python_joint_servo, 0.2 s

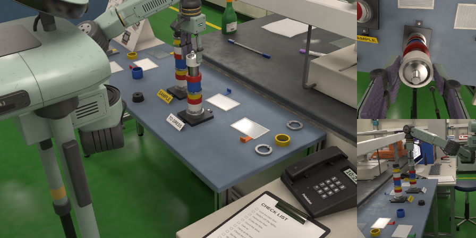R joints -74 108 68 91 70 111 148, 669 207 251, 0 0 -100, 14 -99 0, 48. Torso joints 613. Base. Camera -77 -907 843, 44 72 -53, 84 -55 -6
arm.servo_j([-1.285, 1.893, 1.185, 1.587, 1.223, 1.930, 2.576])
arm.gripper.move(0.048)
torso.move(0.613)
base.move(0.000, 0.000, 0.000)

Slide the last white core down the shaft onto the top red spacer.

arm.servo_j([-1.304, 1.851, 1.207, 1.642, 1.249, 1.890, 2.553])
arm.gripper.move(0.046)
